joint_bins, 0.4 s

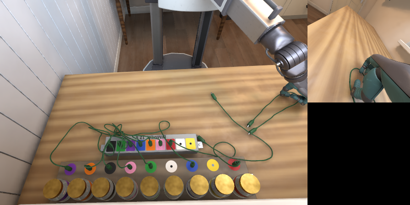R joints -34 78 147 30 -52 -53, 573 455 -3, -1 0 -100, 27 96 0, 7, tips 17 29 104, 18 66 105, 6 36 87, -9 31 78, -18 32 70. Torso joints 609. Base. Camera 1026 -17 582, -55 -11 -83, -12 99 -5

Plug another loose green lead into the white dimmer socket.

116 127 115 123 135 141 21 128 128 128 127 128 128 128 128 128 128 128 128 128 128 128 128 128 128 128
